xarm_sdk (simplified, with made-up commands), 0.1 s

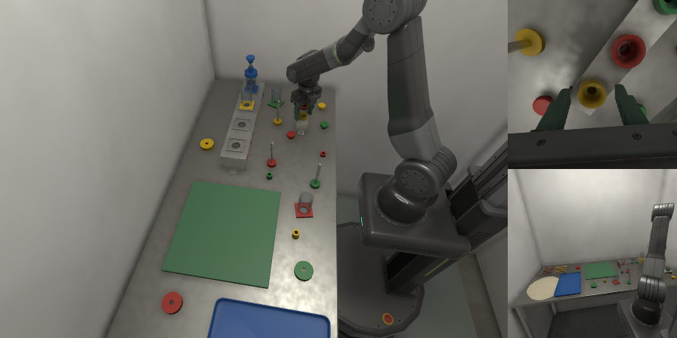R 399 -343 60, 0 0 -100, -75 -66 0, 55. Base. Camera 433 556 824, 12 -61 -78, -99 -17 -2
arm.set_servo_cartesian([399.1, -343.1, 59.9, 179.8, 0.1, -48.7])
arm.set_gripper_position(426)
base.move(0.0, 0.0, 0.0)

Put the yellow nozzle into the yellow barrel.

arm.set_servo_cartesian([399.0, -343.2, 60.2, 179.8, 0.1, -48.7])
arm.set_gripper_position(117)
base.move(-0.1, -0.1, 0.0)
